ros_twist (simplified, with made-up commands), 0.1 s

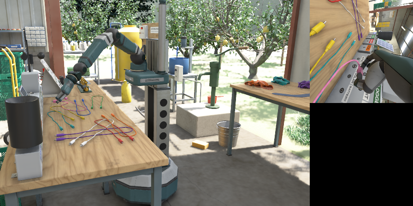R 690 457 106, 69 -12 -71, 16 99 -2, 5, tips 18 32 107, 20 60 109, 6 45 62. Base. Camera 753 1989 482, -37 -89 -25, -92 39 1

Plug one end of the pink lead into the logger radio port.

twist: {linear: {x: 0.044, y: 0.211, z: -0.013}, angular: {x: 0.00, y: 0.03, z: 0.15}}
gripper: {position: 0.000}
thumb: {thumb_x: 0.000, thumb_y: 0.000, thumb_z: 0.000}
index: {index_x: 0.000, index_y: 0.000, index_z: 0.000}
middle: {middle_x: 0.000, middle_y: 0.000, middle_z: 0.000}
cmd_vel: {linear: {x: 0.000, y: 0.000}, angular: {z: 0.00}}
